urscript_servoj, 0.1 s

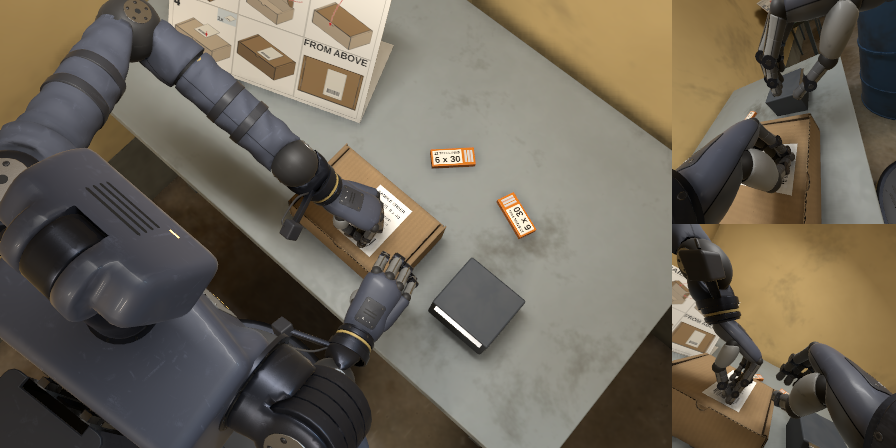R joints -36 37 -30 139 112 40 -92, 349 -151 161, 67 18 -72, 74 -6 67, 15, tips 15 32 124, 21 62 126, 4 62 126, -13 62 122, -28 64 109. L joints 75 21 -112 106 45 -31 41, 391 -78 85, -7 -9 -99, -38 92 -6, 0, tips 15 -46 118, 23 -52 126, 3 -47 123, -12 -51 121, -28 -53 109. Torso joints 780. Base. Camera 32 -281 1332, 27 19 -94, 58 -82 0
servoj([-0.6332, 0.6379, -0.5210, 2.4231, 1.9580, 0.6952, -1.5973]) # right
rq_move(215) # right
set_thumb([0.015, 0.032, 0.124]) # right
set_index([0.021, 0.062, 0.126]) # right
set_middle([0.004, 0.062, 0.126]) # right
set_ring([-0.013, 0.062, 0.122]) # right
set_little([-0.028, 0.064, 0.109]) # right
servoj([1.3114, 0.3702, -1.9613, 1.8536, 0.7929, -0.5408, 0.7226]) # left
rq_move(255) # left
set_thumb([0.015, -0.046, 0.118]) # left
set_index([0.023, -0.052, 0.126]) # left
set_middle([0.003, -0.047, 0.123]) # left
set_ring([-0.012, -0.051, 0.121]) # left
set_little([-0.028, -0.053, 0.109]) # left
set_torso([0.780])
set_base([0.000, 0.000, 0.0000])

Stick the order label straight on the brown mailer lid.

servoj([-0.6321, 0.6380, -0.5214, 2.4234, 1.9597, 0.6957, -1.5990]) # right
rq_move(170) # right
set_thumb([0.015, 0.022, 0.124]) # right
set_index([0.021, 0.073, 0.126]) # right
set_middle([0.004, 0.072, 0.126]) # right
set_ring([-0.013, 0.071, 0.122]) # right
set_little([-0.028, 0.074, 0.109]) # right
servoj([1.3299, 0.3766, -1.9616, 1.8682, 0.8183, -0.5479, 0.7197]) # left
rq_move(245) # left
set_thumb([0.012, -0.033, 0.121]) # left
set_index([0.024, -0.060, 0.128]) # left
set_middle([0.002, -0.056, 0.126]) # left
set_ring([-0.012, -0.056, 0.122]) # left
set_little([-0.028, -0.059, 0.110]) # left
set_base([0.000, 0.000, 0.0002])
